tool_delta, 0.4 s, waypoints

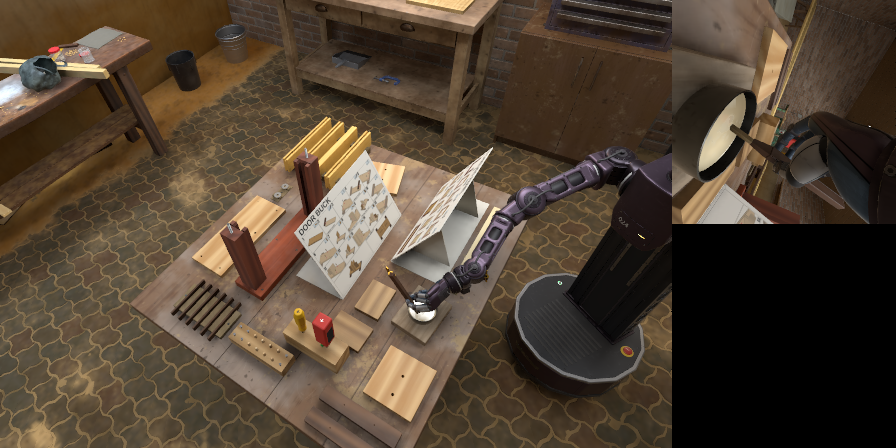R 136 1133 634, -87 41 28, -34 -8 -94, 8, tips 10 30 103, 21 50 104, 1 52 104, -8 34 48, -16 30 49. Base. Camera 1232, -6 77 64, 100 8 0

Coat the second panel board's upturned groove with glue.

R514487469500500500492t504530483i496484493m503485492r500500500l501501500 B500500500
